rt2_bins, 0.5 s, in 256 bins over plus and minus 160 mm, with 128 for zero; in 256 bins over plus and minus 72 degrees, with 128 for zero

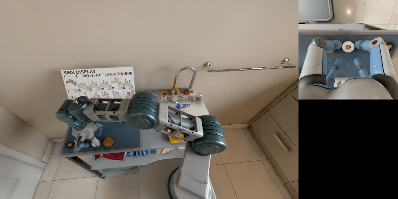R 318 433 66, 0 0 -100, 71 71 0, 56, tips 0 -37 158, 37 0 157, 0 37 157, -37 0 158. Base. Head -5 50. Camera 17 156 726, 64 -6 -77, -9 -100 0

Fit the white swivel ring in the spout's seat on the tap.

0 128 128 101 128 128 128 166 128 128 128 128 128 128 128 128 128 128 128 128 128 128 128 128 128
